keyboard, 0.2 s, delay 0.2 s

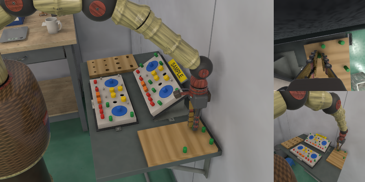R 203 802 832, -1 100 0, 10 0 -100, 13. Base. Camera 848, -3 60 80, 100 4 0

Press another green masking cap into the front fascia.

> a7 r22 w4 x13
